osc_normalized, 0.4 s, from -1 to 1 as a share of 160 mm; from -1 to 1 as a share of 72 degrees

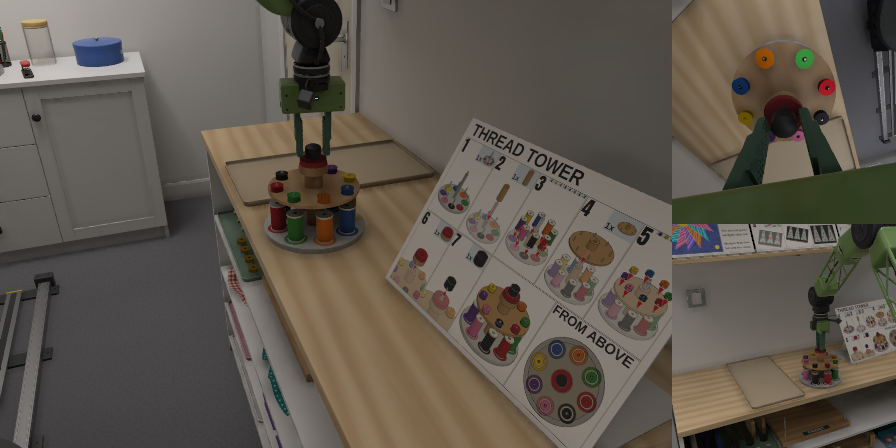R 875 -74 976, 0 0 -100, -97 22 0, 38. Base. Camera 535 -995 1369, 34 81 -48, 92 -39 0

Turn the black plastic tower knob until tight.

[0.000, 0.000, 0.000, 0.000, 0.001, 0.485, 0.27, 0.000, 0.000, 0.000]
